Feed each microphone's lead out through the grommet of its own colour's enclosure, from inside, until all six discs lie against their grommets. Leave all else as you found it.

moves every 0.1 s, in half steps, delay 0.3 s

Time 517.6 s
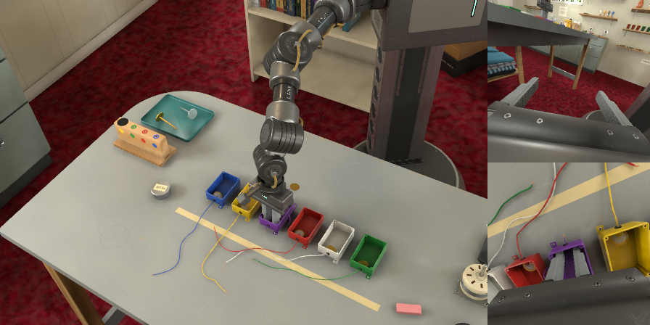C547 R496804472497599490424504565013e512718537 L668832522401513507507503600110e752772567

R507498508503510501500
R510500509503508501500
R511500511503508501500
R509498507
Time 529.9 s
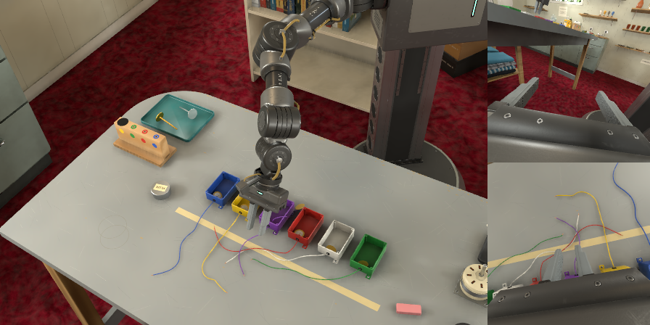C547 R487791457475589461417500555024e505714543 L668832522401513507507503600110e752772567

hold
hold
hold
hold
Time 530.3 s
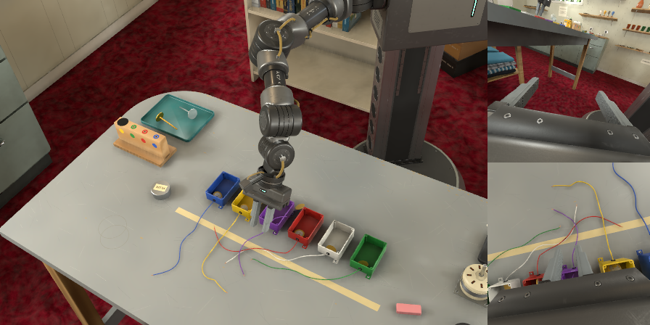C547 R488792460475589462417500555024e502714545 L668832522401513507507503600110e752772567

hold
hold
hold
R507514508496498495497
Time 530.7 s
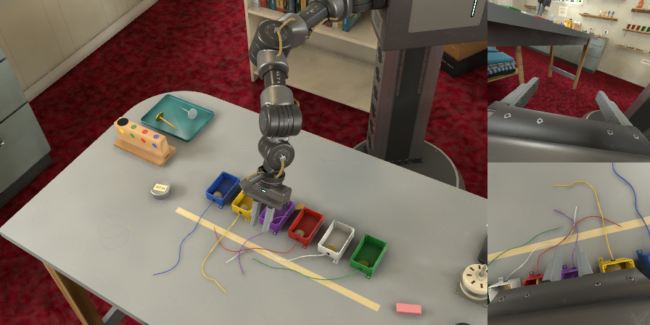C547 R488792460475589462417500555024e502714545 L668832522401513507507503600110e752772567

R513528512494498491500
R512536514494498491500
R508536510495500493500
R505534507
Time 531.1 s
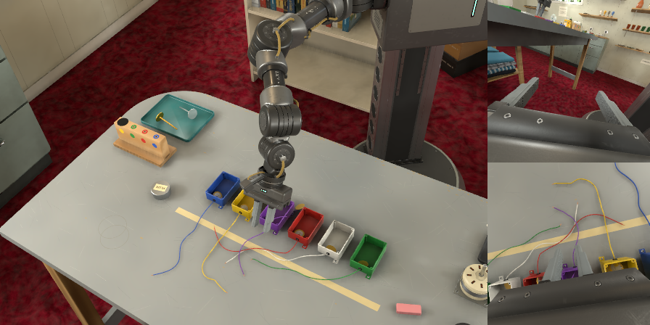C547 R489794461477589461416503555024e501714546 L668832522401513507507503600110e752772567

R503528503
R501518502
hold
hold
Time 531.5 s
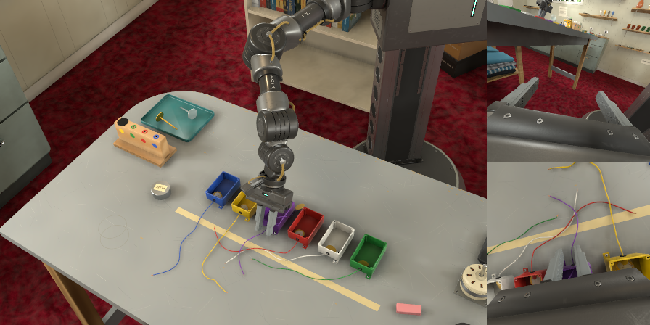C547 R491801463480589459417507555021e498718549 L668832522401513507507503600110e752772567

R501498502500498500479
hold
R500500500500500500500
hold
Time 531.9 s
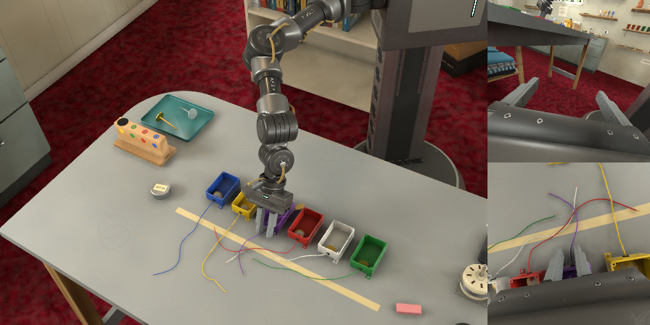C547 R491803463480589458416507554021e498720549 L668832522401513507507503600110e752772567

hold
hold
R499498498
R497498493499500503500
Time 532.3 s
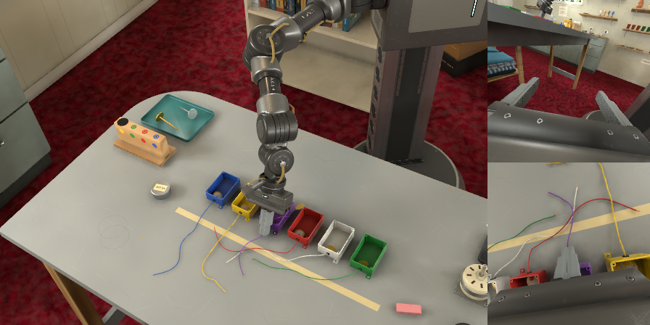C547 R491803463481589458416507554000e498720549 L668832522401513507507503600110e752772567

R494498490
R494498490497498503500
R494496491497498503500
R493496492497498503500
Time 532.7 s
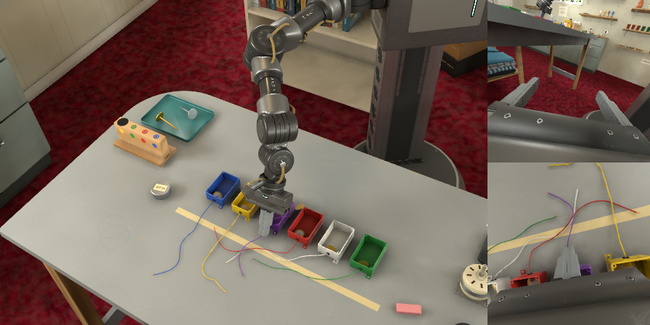C547 R490803462480588458416507554000e498720548 L668832522401513507507503600110e752772567

R492496490497498503500
R494498490497498503500
R494498491498498505500
R494498491496498506500
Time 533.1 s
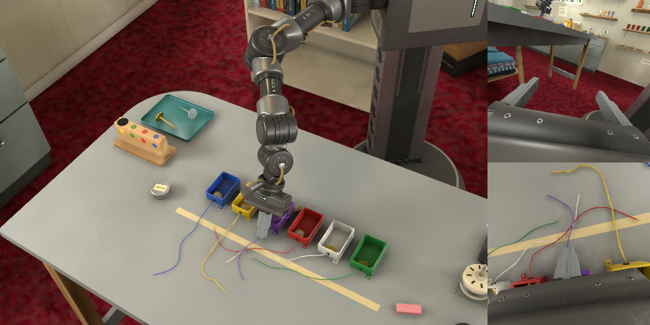C547 R489802460479587456415506553000e499720548 L668832522401513507507503600110e752772567

R494496490
R492498490497498503500
R492498490497498503500
R493498492495498504500
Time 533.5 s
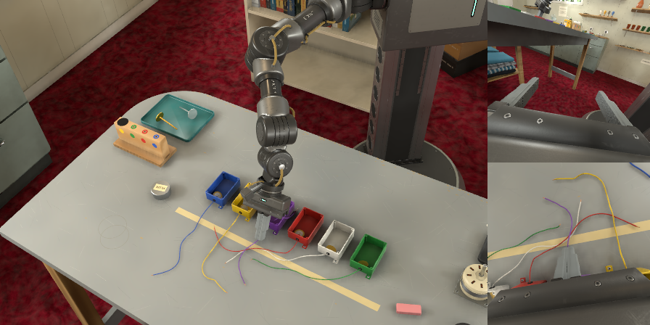C547 R488802458476586454414504552000e499720547 L668832522401513507507503600110e752772567

R494496491
R494496491497498503500
R494496491497498503500
R494498491497500503500
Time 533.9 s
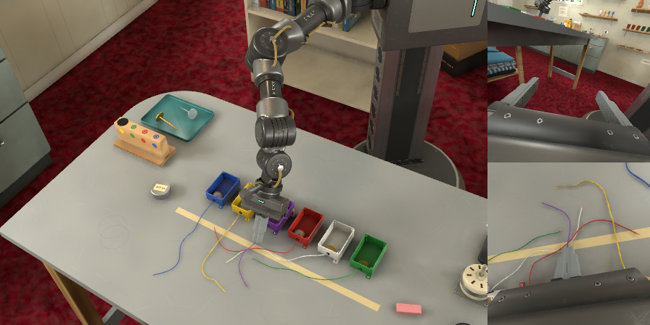C547 R486801456475584452414503550000e499720547 L668832522401513507507503600110e752772567

R494498490497500503500
R494498490497498503500
R492498490496498501500
R494498491496500501500
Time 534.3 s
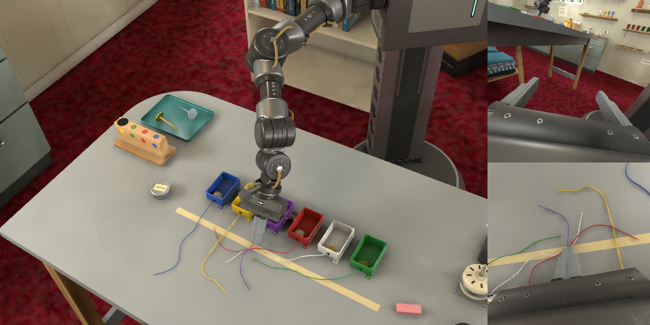C547 R485801454473582450413502550000e500721547 L668832522401513507507503600110e752772567

R494498491496500501500
R494498490497500503500
R492498490497500503500
R494498490497498503500
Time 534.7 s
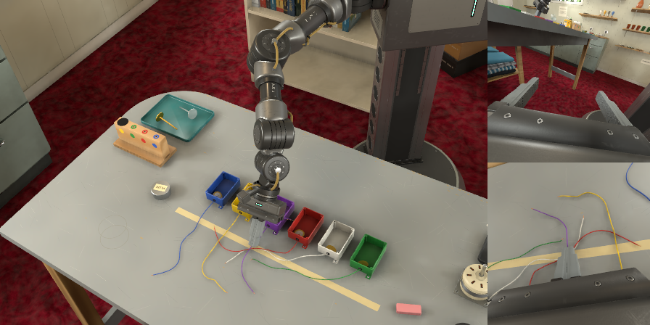C547 R484800452473581448413502549000e500721546 L668832522401513507507503600110e752772567

R494498491496498501500
R496496489496500501500
R494496490496500501500
R496498489496500501500
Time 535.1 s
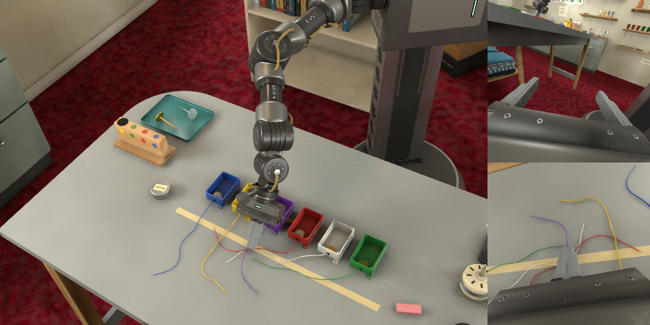C547 R482800450471579446412501548000e501722546 L668832522401513507507503600110e752772567

R494498491497500503500
R494498491497500503500
R492498490496500501500
R492498490496500501500
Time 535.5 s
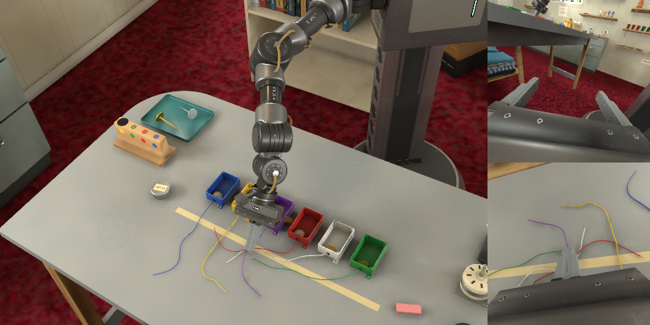C547 R481800448471578444412501548000e502723545 L668832522401513507507503600110e752772567

R494498490496500501500
R494498490497502503500
R494500491497502503500
R494498491496500501500
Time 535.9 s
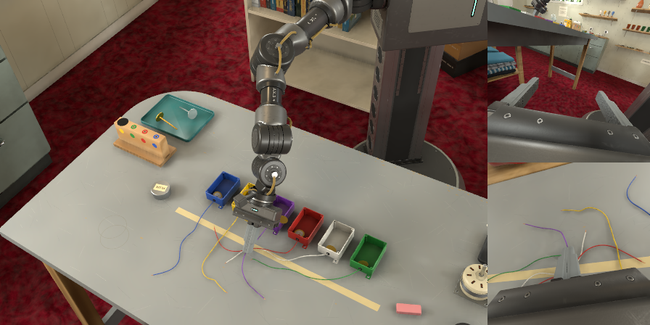C547 R480799446469576442412501548000e502723544 L668832522401513507507503600110e752772567

R494498490496500501500
R494498490496500501500
R496498491496500501500
R494498491497500503500
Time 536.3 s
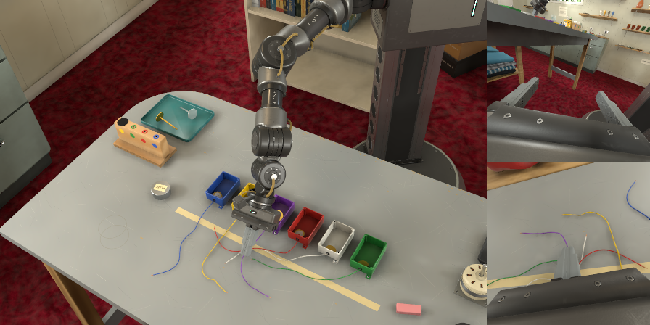C547 R478799444468574441413501549000e503724543 L668832522401513507507503600110e752772567

R494498491497500503500
R494498491496500501500
R494498491496500501500
R492498490496500501500
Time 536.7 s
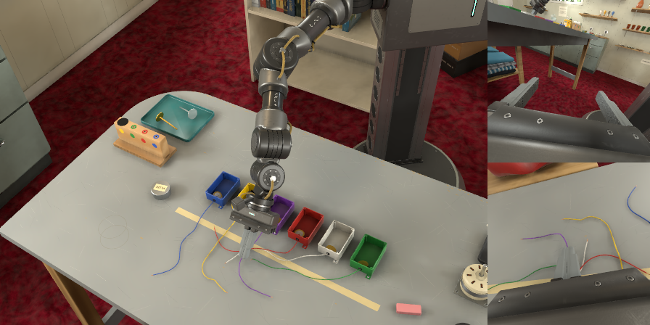C547 R477799442467572439413500549000e504725543 L668832522401513507507503600110e752772567

R494498490497500503500
R494498490497500503500
R496498491496500501500
R494498491496500501500
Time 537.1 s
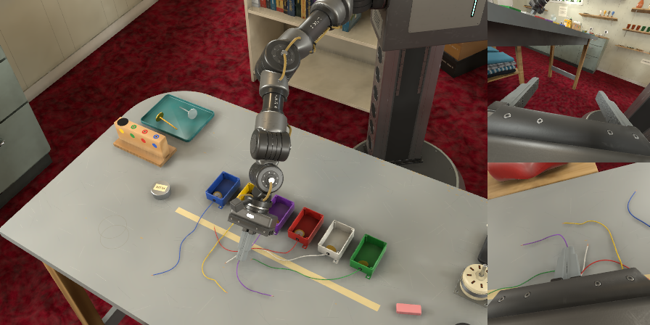C547 R475798440466570438413501549000e506727542 L668832522401513507507503600110e752772567

R492498490494500502500
R500500500500500500500
R501500504500500500500
hold
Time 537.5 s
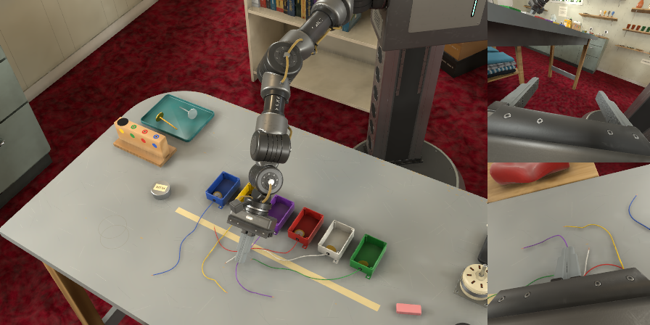C547 R475798439465568436413500549000e507728541 L668832522401513507507503600110e752772567

hold
hold
hold
R497500499498502501528
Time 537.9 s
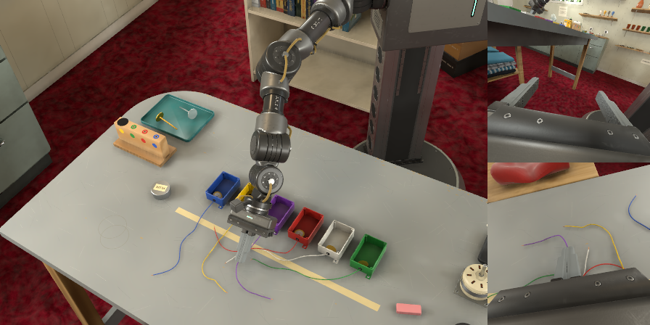C547 R475798439465568436413500548000e506727542 L668832522401513507507503600110e752772567

hold
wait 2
R502498499
R503484503
R503466507
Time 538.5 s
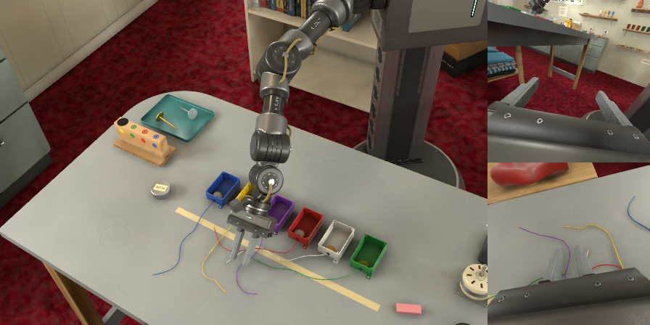C547 R475798439464568436413500549028e506728541 L668832522401513507507503600110e752772567

R510444520
R523430532
R540420546
R552416559500500500540
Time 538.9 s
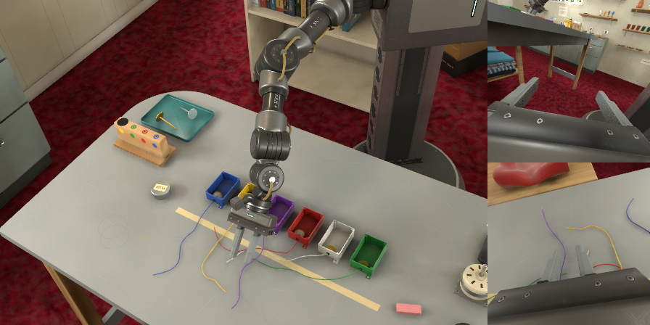C547 R475795439464568436413500549028e505725543 L668832522401513507507503600110e752772567

R561422570502500499540
R567430576504502499540
R571444581506504498540e482460531
R577456583506504498540e491462521
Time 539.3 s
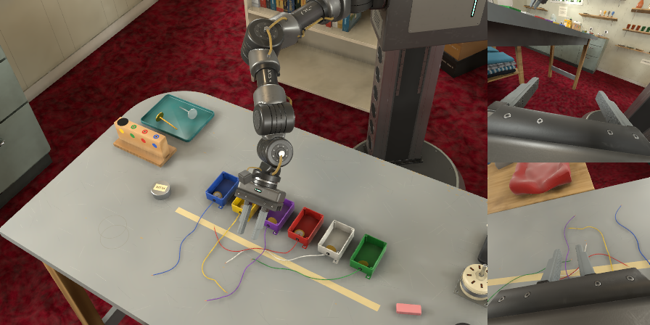C547 R483780448464567435413501549028e495714552 L668832522401513507507503600110e752772567

R578464587507504497540e500464511
R579466589507504497528e509460501
R579466589507506497500e522436496
R578468587507506497500e537410491
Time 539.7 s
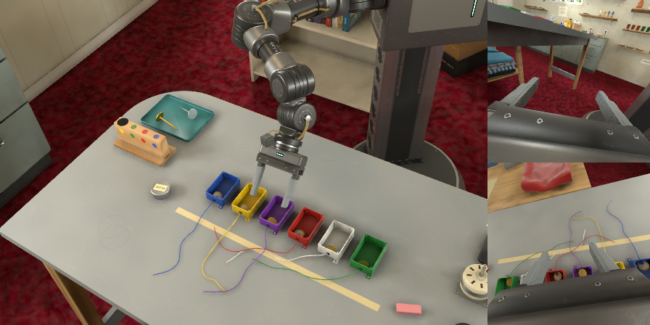C547 R497767464464569437414501550082e490706559 L668832522401513507507503600110e752772567

R573470580507506497500e546404492
R563474572507506497500e550408495
R543482554e542430498
R524488533e530452501
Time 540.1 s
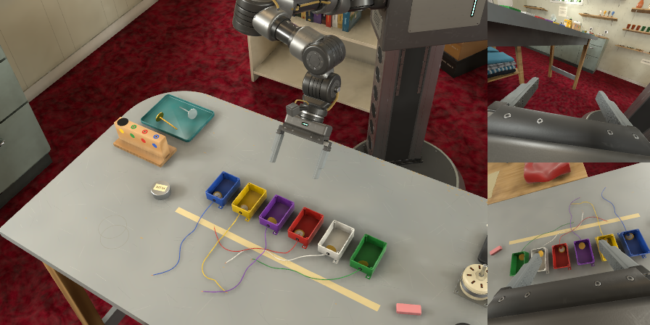C547 R514761482464572441415501553110e494694559 L668832522401513507507503600110e751772567

R511496517504502499500
R505498507
R503500503
hold
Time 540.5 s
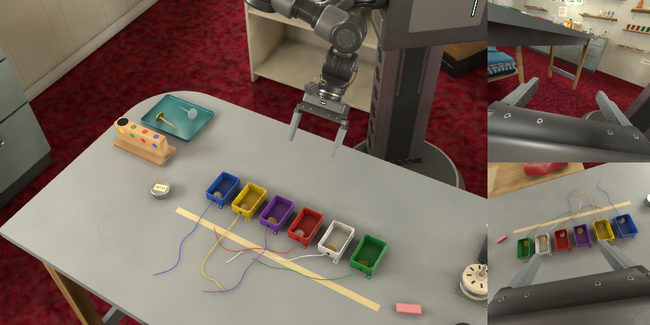C547 R524756493463574444416500555110e502680559 L668832522401512507507503600110e751772567

hold
hold
hold
hold
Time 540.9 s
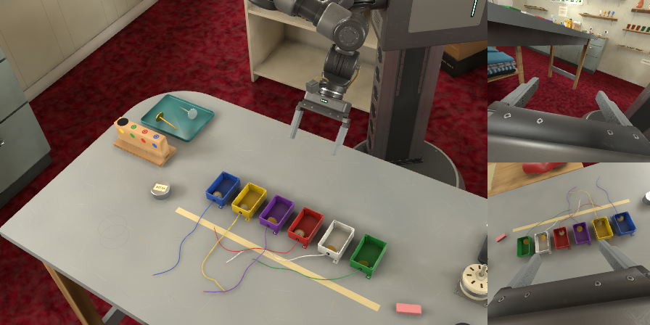C547 R524756494463575445417500555110e503678559 L668832522401513507507503600110e752772567

hold
hold
hold
hold
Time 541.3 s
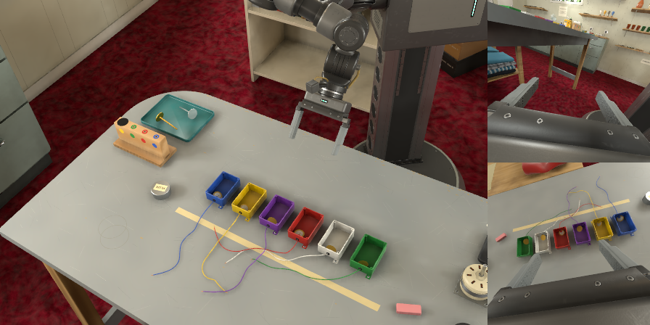C547 R524756494463575445417500555110e503678559 L668832522401513507507503600110e752772567

hold
hold
hold
hold
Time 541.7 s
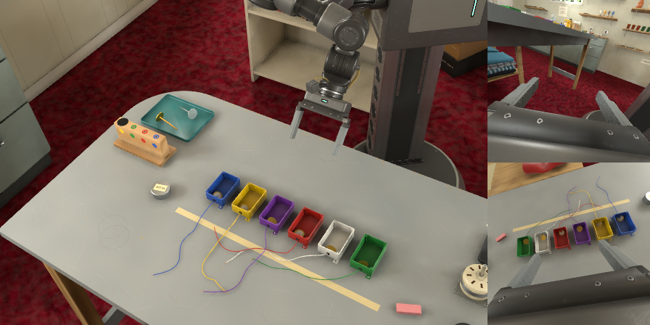C547 R524756494463575445417500555110e503678559 L668832522401513507507503600110e752772567

done
